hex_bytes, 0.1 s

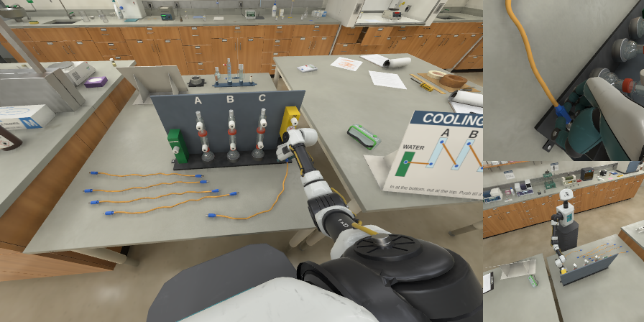R 247 657 569, 35 83 44, -90 42 -7, 2, tips 21 34 105, 18 57 108, 7 45 63, -10 43 56, -22 42 51. Base. Head -19 49. Camera 708, 0 77 64, 100 0 0

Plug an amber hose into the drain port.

81480D803800800800FFF7EA7E98197FD80B818800800800800800800800800800800800800800800
